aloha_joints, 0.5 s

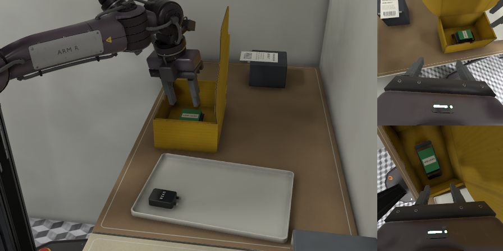R joints -10 5 -24 109 -8 -85 -29, 406 -66 124, 21 9 -97, 86 -49 14, 51. L joints -44 -4 25 129 -56 -34 8, 321 212 158, 58 -33 -74, -50 -87 0, 83. Torso joints 945. Base. Camera 336 -977 593, 7 86 -51, 100 -9 -1
[-0.763, -0.062, 0.428, 2.246, -0.977, -0.601, 0.141, 0.75, -0.166, 0.088, -0.415, 1.900, -0.135, -1.482, -0.505, 0.46, 0.945, 0.000, 0.000, 0.000]

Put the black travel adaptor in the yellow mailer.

[-0.761, -0.062, 0.427, 2.245, -0.977, -0.604, 0.142, 0.75, -0.375, 0.013, -0.129, 2.038, -0.078, -1.460, -0.486, 0.46, 0.945, 0.000, 0.000, 0.000]
